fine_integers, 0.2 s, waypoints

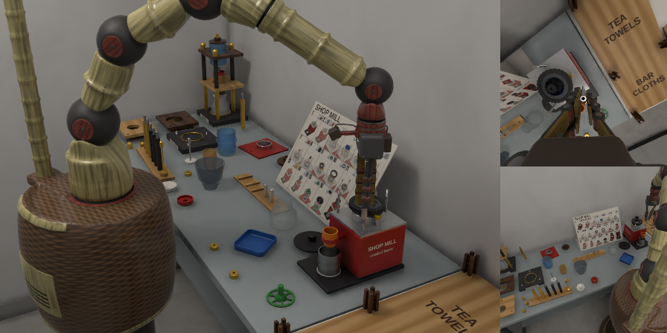R 386 -571 233, 0 0 -100, -77 -63 0, 11. Camera -686 -1222 907, 65 62 -43, 69 -73 -2
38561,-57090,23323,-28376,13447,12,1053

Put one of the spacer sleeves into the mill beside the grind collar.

38563,-57140,21097,-28372,13442,18,788
